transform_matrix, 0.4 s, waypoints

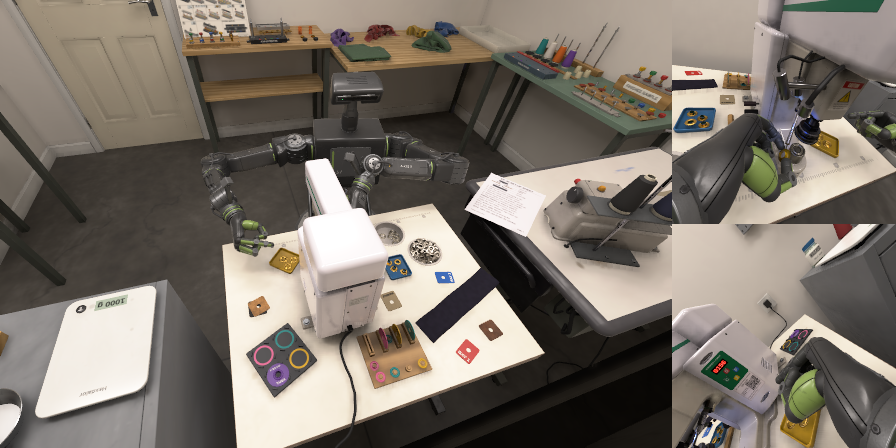R 575 -296 857, 36 92 -17, 93 -37 0, 0, tips 21 44 80, 17 48 125, 6 44 74, -10 40 66, -22 39 60. L 485 -117 831, 16 -76 -63, -98 -19 -2, 6, tips 19 -31 106, 18 -61 108, 6 -44 68, -10 -41 61, -21 -40 55. Base. Camera 1116 -198 1515, -67 10 -73, 11 99 4
right matrix: 0.066 0.930 0.360 0.575 0.160 -0.366 0.917 -0.296 0.985 -0.003 -0.173 0.857; gripper: 0.000; thumb: 0.021 0.044 0.080; index: 0.017 0.048 0.125; middle: 0.006 0.044 0.074; ring: -0.010 0.040 0.066; little: -0.022 0.039 0.060
left matrix: 0.102 -0.982 0.156 0.485 -0.626 -0.186 -0.757 -0.117 0.773 -0.020 -0.634 0.831; gripper: 0.006; thumb: 0.019 -0.031 0.106; index: 0.018 -0.061 0.108; middle: 0.006 -0.044 0.068; ring: -0.010 -0.041 0.061; little: -0.021 -0.040 0.055
base: 0.000 0.000 0.000

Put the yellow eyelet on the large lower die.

right matrix: 0.066 0.930 0.360 0.576 0.160 -0.366 0.917 -0.296 0.985 -0.003 -0.173 0.857; index: 0.017 0.049 0.125; middle: 0.006 0.043 0.075
left matrix: 0.103 -0.982 0.155 0.495 -0.627 -0.185 -0.757 -0.133 0.772 -0.020 -0.635 0.830; gripper: 0.004; thumb: 0.018 -0.032 0.105; index: 0.018 -0.060 0.107; ring: -0.010 -0.041 0.060
